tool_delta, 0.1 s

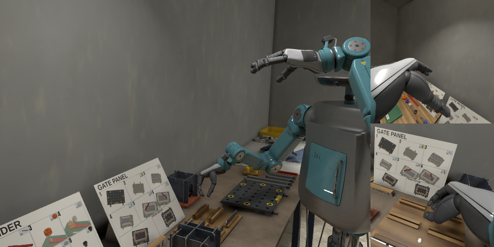R 94 534 1321, -17 86 -48, -84 13 54, 17, tips 15 31 125, 21 63 125, 5 63 125. L 234 15 929, -64 49 59, 76 30 57, 96, tips 15 12 123, 21 -106 124, 4 -106 125. Camera 686, 0 17 99, 100 -1 0

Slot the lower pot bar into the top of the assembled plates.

R523461536490494496501t500500500i500500500m500500500 L500500500500500500500
